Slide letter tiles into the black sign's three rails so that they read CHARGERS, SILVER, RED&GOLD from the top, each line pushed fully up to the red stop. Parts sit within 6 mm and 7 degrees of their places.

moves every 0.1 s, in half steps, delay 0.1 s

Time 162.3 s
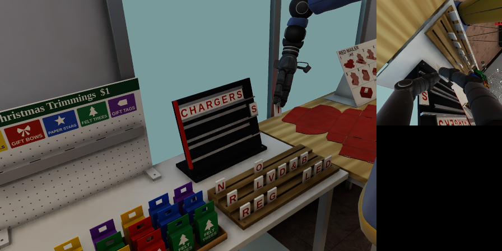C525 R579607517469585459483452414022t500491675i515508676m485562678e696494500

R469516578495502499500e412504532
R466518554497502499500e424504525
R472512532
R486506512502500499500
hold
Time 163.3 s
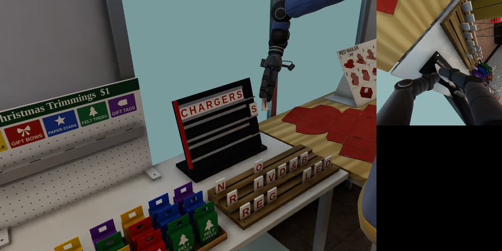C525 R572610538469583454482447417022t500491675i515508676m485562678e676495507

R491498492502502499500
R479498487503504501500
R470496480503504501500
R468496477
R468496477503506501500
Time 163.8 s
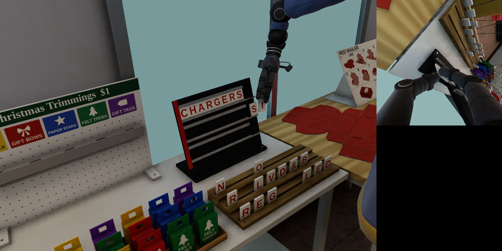C525 R568611536468584456480448417022t500491675i515508676m485562678e676496507

R474496478504512500500
R482496480504514500500
R485496486505514501500
R491498489504510500500
R494498494
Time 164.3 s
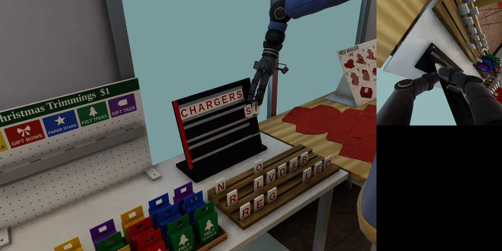C525 R561611531464585462472451417022t500491675i515508676m485562678e680498506

R497500495500502500500t500503498i500497499
Rt500505498i500496499
Rt500506497i500493498
Rt500507497i500490497
Rt500503500i500503499
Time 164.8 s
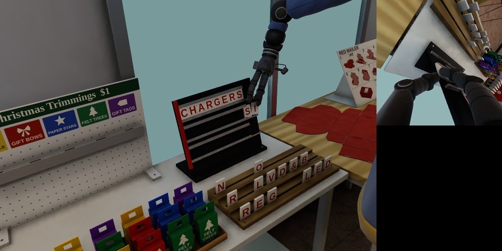C525 R561611531463586464469452418023t500491675i515509676m485562678e680498506

Rt500500502i500509499
Rt500497503
Rt500493503i500509498
Rt500490503i500508500
Rt500496500i500502501
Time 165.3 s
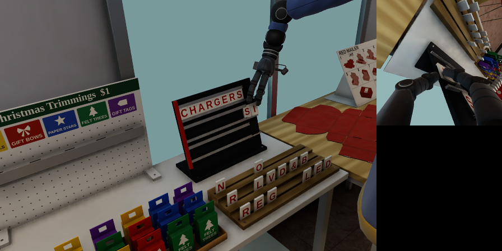C525 R561611531463586464469452418031t500487678i515519674m485562678e680498506

Rt500501499i500499503
Rt500504498i500497502
Ri500498502
R499496498t500502499
hold
hold
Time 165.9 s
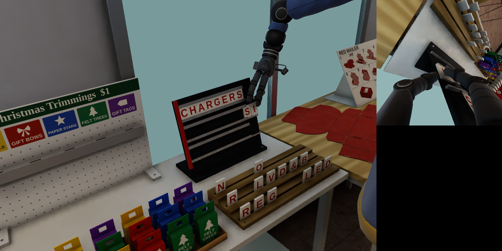C525 R561611531463586464469452418031t500487677i515519678m485562678e680498506

hold
R511496507
R524492514
R543478494503498501500e534488492
R557464463507496500500e566482478
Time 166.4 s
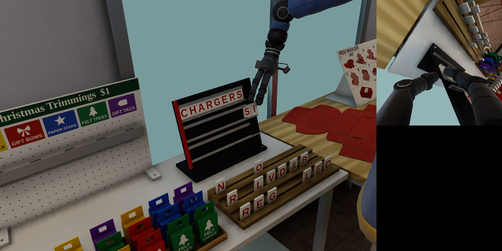C525 R564610533463586464470452418031t500488677i515519678m485562678e682498505

R557464430509494499500e575486470
R549478409508492498500
R537498400506492499500
R527518399507492500500
R523530399509492499500
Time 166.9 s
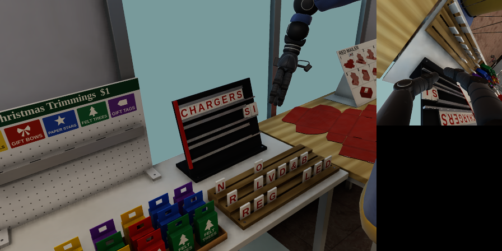C525 R578606512466589469475460412031t500488677i515519678m485562678e701495497

R521532400508492498500
R522534397506492499500
R521534396507492500500e526506485
R522534397509494499500
R522534397509494499500
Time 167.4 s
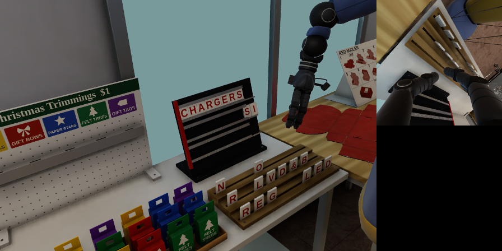C525 R584616485469592475481468407031t500488677i515519678m485562678e710498492

R520538398509492499500
R519544404509492499500
R516554424507492500500
R514560444504494500500
R507552468504498500500
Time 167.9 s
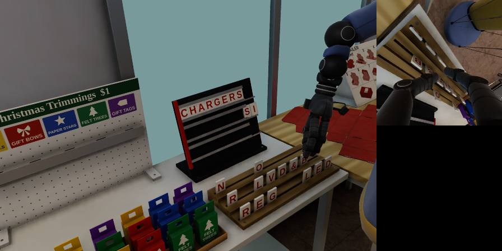C525 R589630461471594480487476404030t500488677i515519678m485562678e711503491

R503538489e491508505
R501522497
R499504498
hold
R501498497500498500500
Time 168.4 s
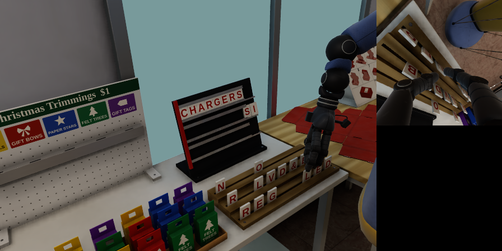C525 R589638459471594482487477403030t500488677i515519678m485562678e708506493

hold
R499498498500500500500
hold
hold
R499512498
R499526498503502501500
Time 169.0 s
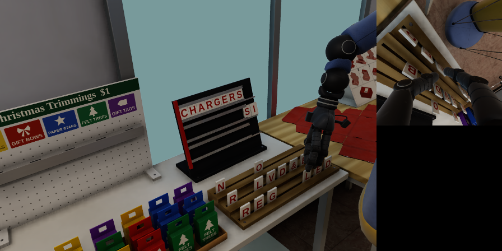C525 R589638459471594481488477403030t500488677i515519678m485562678e708506493

R501526497
R502518496
R501508495
hold
hold
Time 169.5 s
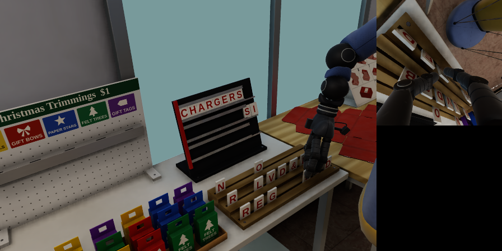C525 R589644459471594482487478403030t500488677i515519678m485562678e707509494

hold
Rt500505498i500487497
hold
hold
Rt500503499i500491498
Rt500505498i500488496
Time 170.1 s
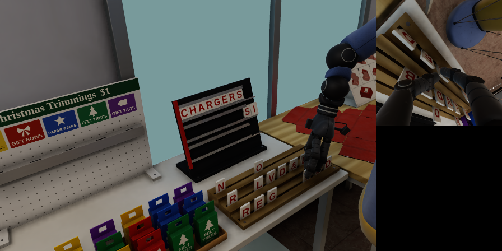C525 R589644459471594483487478403024t500490676i515511677m485562678e707509493

Rt500507496i500485494
Rt500508496i500483492
Rt500509495i500482491
Rt500511495
hold
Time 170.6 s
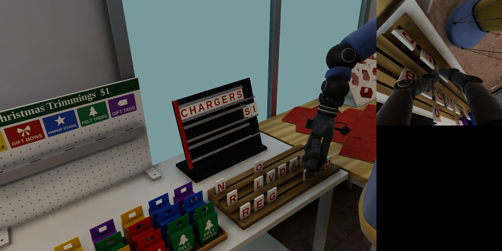C525 R590644459471594483487478403022t500490675i515508676m485562678e707509493

hold
hold
hold
R500498500
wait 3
R499474498
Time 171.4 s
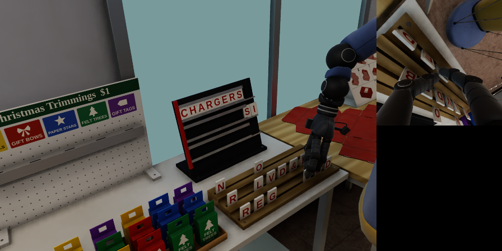C525 R590644459471594482487478403022t500490675i515508676m485562678e707509493

R499450498
R499422498497500499500
R499408505495500499500
R495414535493500500500e524466486
R489428569490502499500
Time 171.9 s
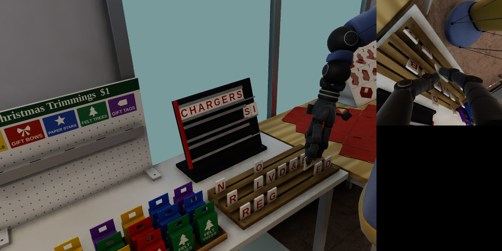C525 R590629460471594481487476404022t500491675i515508676m485562678e712504490

R486448591487502498500
R485466599486502499500
R485470603488502500500
R486470605490502499500
R487472602490502499500
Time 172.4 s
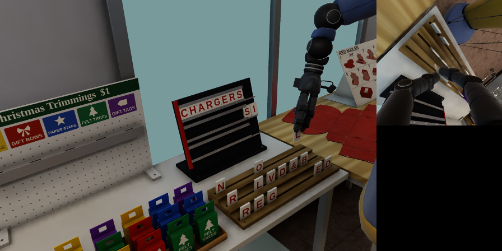C525 R586615484470591471485465407022t500491675i515508676m485562678e712499491

R486472600491502501500e465488523
R486472600491502501500e458484527
R484472601490502499500e444486530
R479480604490504499500
R473490601490504499500
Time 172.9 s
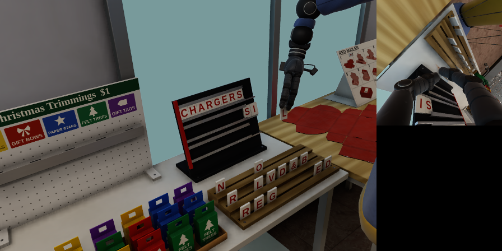C525 R583608513470587461484455412022t500491675i515508676m485562678e701495497

R465502587490502499500
R459512572493502500500
R464516550496502500500e424504528
R475512528e441502518
R486506512502500499500e466506508
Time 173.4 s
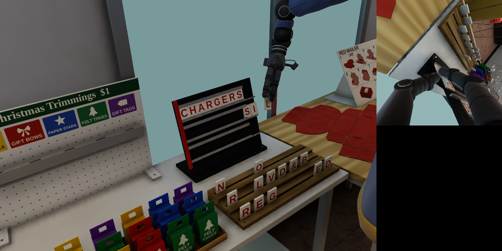C525 R574609536468583454482447417022t500491675i515508676m485562678e679496506

hold
hold
hold
hold
hold
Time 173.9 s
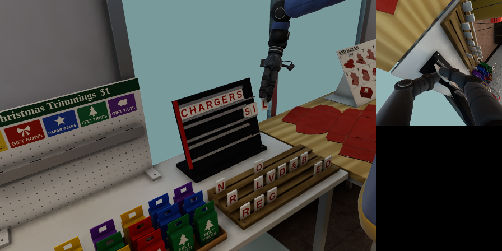C525 R572610538469583454482447417022t500491675i515508676m485562678e676496507

hold
hold
hold
R501496495
hold
hold
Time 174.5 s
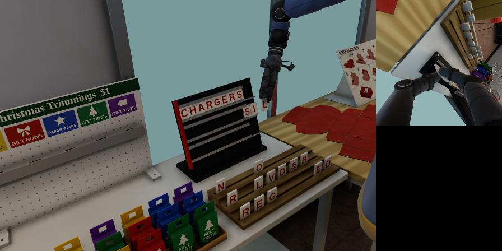C525 R572611538469583454482447417022t500491675i515508676m485562678e676496507

hold
R490496494497502499500
R478498490496502498500
R468498481496500498500
R465496476499500498500
R471494478502506499500
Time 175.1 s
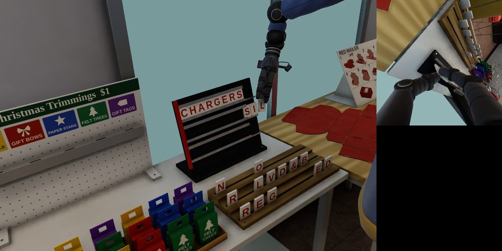C525 R568611536469582452480445419022t500491675i515508676m485562678e673497508

R476494479504512500500
R483496482507514500500
R485498486507514500500
R490498490503510501500
R494500494501506502500
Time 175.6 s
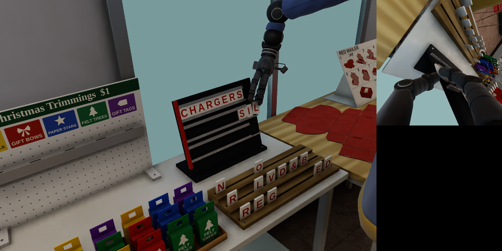C525 R562611531466585459472449419022t500491675i515508676m485562678e677498507

hold
Rt500502500i500498499
Rt500504499i500497498
Rt500506498i500495497
Rt500501501i500505499
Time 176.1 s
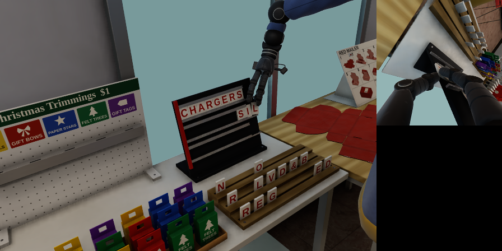C525 R561611531464584460470449419023t500490675i515509676m485562678e678499506

R500498496t500498502i500509499
Rt500494503i500509499
Rt500491503i500510499
Rt500495501i500505501
Rt500500499i500500502
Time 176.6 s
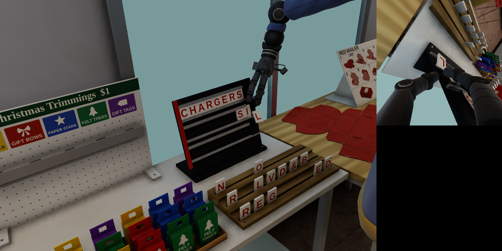C525 R561611531464584460470449419032t500487678i515519675m485562678e678499506

Rt500503499i500497503
Rt500503499
hold
hold
hold
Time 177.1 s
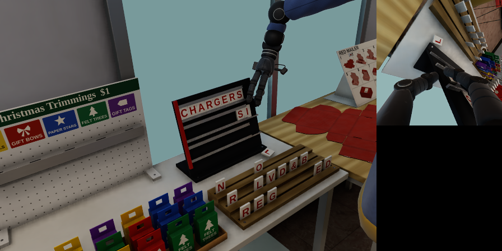C525 R561611531464584460470449419031t500487677i515519678m485562678e678499506

hold
hold
R503500501507498500500
R506502503514496501500
R510502497524494505500
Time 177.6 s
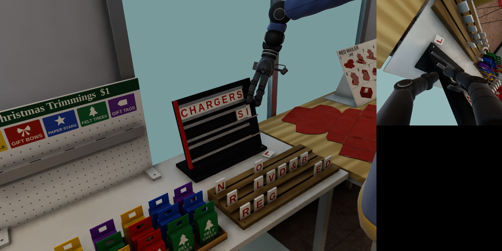C525 R561612532465586463471452417030t500488677i515518678m485562678e679499506

R509502492530492508500
R509500488533490509500
R508500486535490508500e546496483
R505500485535492508500e546498480
R505500485535492508500e545500481
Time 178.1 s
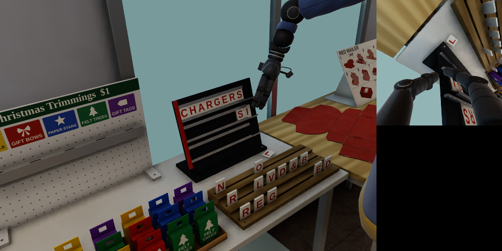C525 R564613531461591485481477405030t500488677i515518678m485562678e690498502

R507502484533490509500
R507502484533490509500
R507504484535492508500
R505502485535492508500
R505502485533490509500
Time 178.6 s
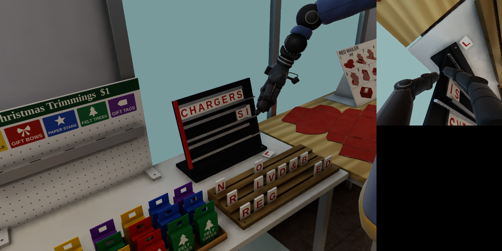C525 R565615528455589511490508401030t500488677i515518678m485562678e702499497

R505504485533490509500
R505504485534490511500
R505504485534490511500
R506504487535492508500
R506504487535492508500
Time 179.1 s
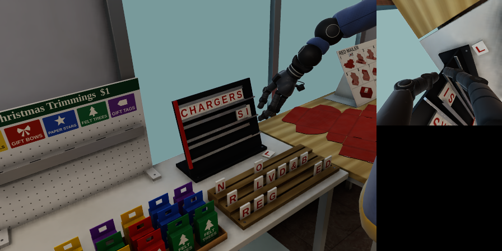C525 R567616526447578533497538408030t500488677i515518678m485562678e712502491

R506504487534490511500
R507504489531490510500
R505502493522494506500
hold
R498498497501500502500
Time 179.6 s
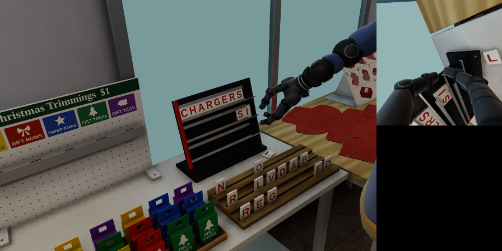C525 R568617524440564548501560420030t500488677i515518678m485562678e717506487

hold
hold
R501498497
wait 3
R492498493
R482498489
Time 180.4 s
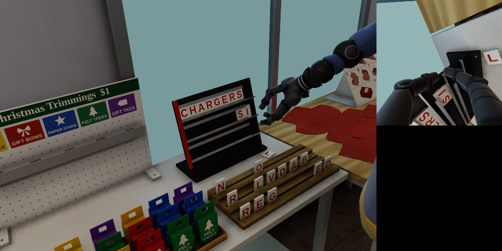C525 R568617524440564547500560420030t500488677i515518678m485562678e718507487

R474498483e477500516
R468496477
R460494475
R456498468
R453498467
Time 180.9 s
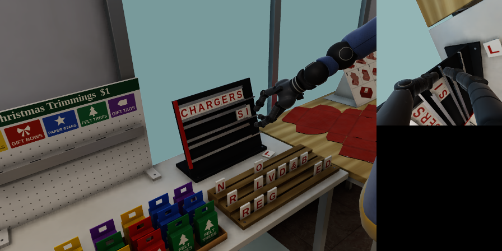C525 R560617520440564547500560420030t500488677i515518678m485562678e711508491

R455496470
R460496475
R468496477e468502516
R477496481
R483496487
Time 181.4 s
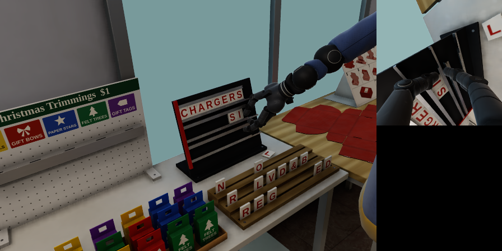C525 R549618513440564548500560420030t500488677i515518678m485562678e700511497

R493498492
hold
hold
R512490489
R526484478
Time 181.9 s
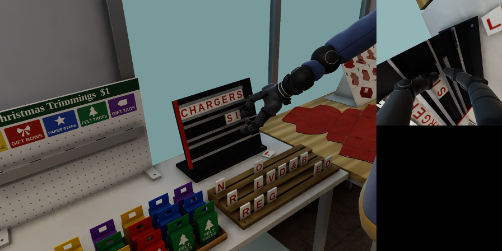C525 R547617511440564547500560420030t500488677i515518678m485562678e698511498

R540482461499500498500
R545484446494500494500
R539496448486500487500
R528508456477502481500
R522516462473502474500e463470524
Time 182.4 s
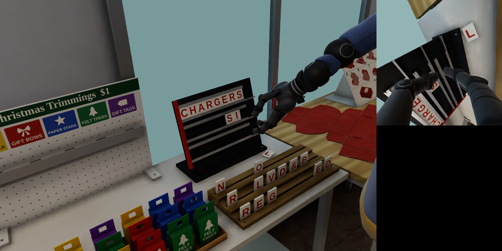C525 R557615501443569544503555417030t500488677i515518678m485562678e706508494

R521518465472502472500
R522516466471504470500
R522514466471504470500
R519514468471504470500
R517514469471502470500
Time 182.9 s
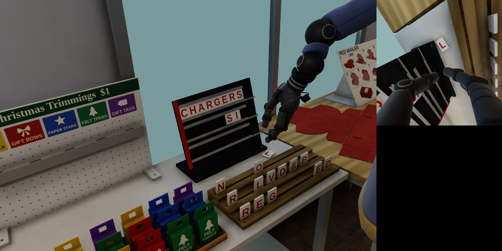C525 R564620491462589525511531406030t500488677i515518678m485562678e694502500

R515514470471502470500
R514514471472504472500e434488522
R513516474472504472500e434486522
R511516475472502472500
R509520479472502472500
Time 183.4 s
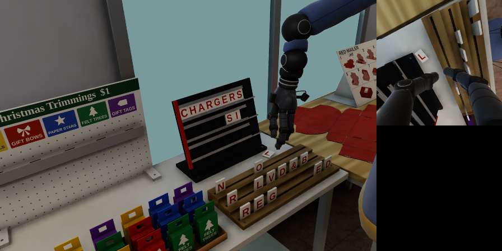C525 R568626483485599501513502401030t500488677i515518678m485562678e678499506

R506524483473502474500
R504530486484502484500
R503532489494500494500
R503520494
R502506496
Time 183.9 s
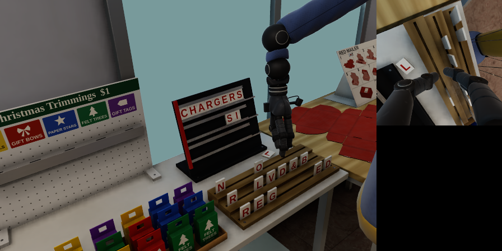C525 R570634478502598482510482402030t500488677i515518678m485562678e665502509

hold
hold
R499496498
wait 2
R500496500
hold
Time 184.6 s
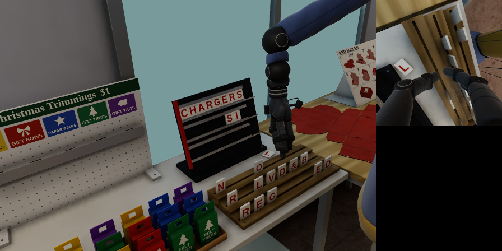C525 R571635478502598483510482402030t500488677i515518678m485562678e664502510

hold
hold
Rt500487499i500481492m500480500
Rt500483501m500482501
Rt500474505i500482491m500479499
Rt500474503i500483489m500480497
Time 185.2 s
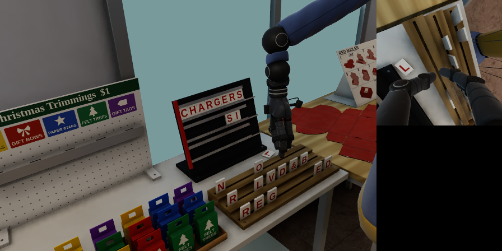C525 R571634479502598483510482402027t500478677i515505673m485549679e664502510

Rt500473502i500483489m500480497
Rt500473499i500484488m500480495
Rt500477498i500487488m500481494
Rt500483498i500491490m500481493
Rt500488499i500494492m500482492
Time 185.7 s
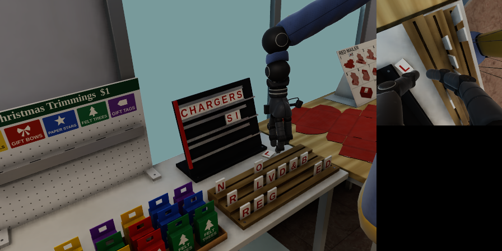C525 R571634479502598483510482402041t500438680i515481656m485520673e664502509

Rt500492500i500497493m500483491
Rt500493500i500498493m500484490
Rt500493499i500498493m500485489
Rt500495500i500502496m500489495
Rt500493499i500499494m500486488
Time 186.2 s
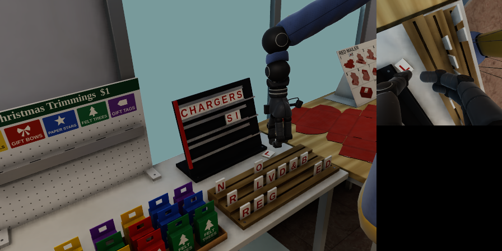C525 R571634479502598483510482402039t500423679i515475644m485494659e664502510

Rt500494499i500499493m500487487
Rt500492498i500498493m500487487
Rt500490497i500499493m500492489
Rt500490497i500499493m500495491
Rt500489496i500500493m500498493
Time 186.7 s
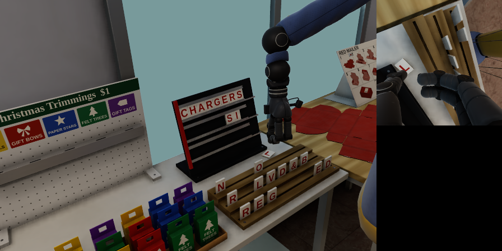C525 R571634479502598483510482402041t500411677i515474634m485476643e664502510

Rt500489495i500500493m500499493
Ri500500494m500500494
Rt500496498i500501494m500500494
Ri500501494m500500494
Rm500500493
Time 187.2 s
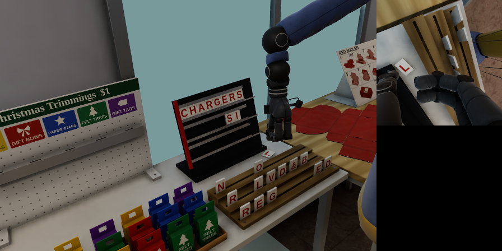C525 R571634479502598483510482402054t500397671i515474624m485474631e664502509

Rm500500493
R500500496i500500499m500501494
R500514496m500501494
R499532498
R499546498e487522501
